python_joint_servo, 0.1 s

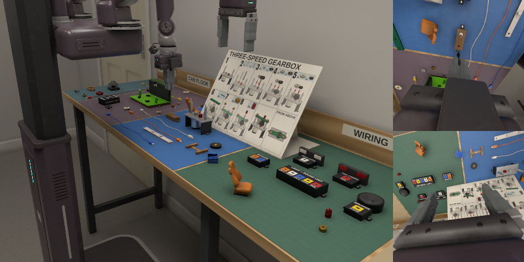R joints 47 8 23 113 0 37 -47, 280 -425 337, 0 0 -100, 0 100 0, 94. L joints -36 42 29 105 0 3 -54, 326 -6 129, 2 -1 -100, -100 0 -2, 3. Torso joints 909. Base. Camera -378 -1159 464, 55 76 -36, 81 -58 1
right.servo_j([0.820, 0.135, 0.404, 1.966, -0.002, 0.638, -0.819])
right.gripper.move(0.094)
left.servo_j([-0.632, 0.734, 0.500, 1.830, -0.005, 0.057, -0.938])
left.gripper.move(0.003)
torso.move(0.909)
base.move(0.000, 0.000, 0.000)

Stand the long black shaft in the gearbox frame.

right.servo_j([0.820, 0.136, 0.404, 1.965, -0.002, 0.638, -0.818])
left.servo_j([-0.653, 0.621, 0.451, 1.883, 0.004, 0.172, -0.927])
left.gripper.move(0.000)
